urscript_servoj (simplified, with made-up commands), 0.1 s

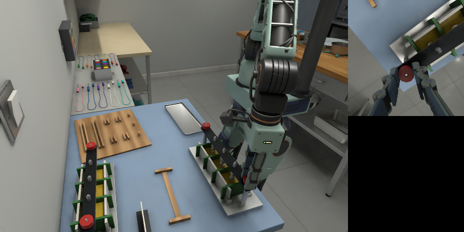R joints -52 30 6 105 -6 45 82, 298 404 127, 2 0 -100, -35 -94 0, 27. Torso joints 439. Base. Camera 615 760 586, -25 -81 -53, -96 30 1
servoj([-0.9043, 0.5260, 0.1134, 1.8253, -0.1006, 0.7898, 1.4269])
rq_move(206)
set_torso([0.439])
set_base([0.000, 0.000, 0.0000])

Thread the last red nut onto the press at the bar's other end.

servoj([-0.9949, 0.5276, -0.0011, 1.8213, -0.0217, 0.7986, 1.8271])
rq_move(255)
set_base([0.000, 0.000, -0.0001])
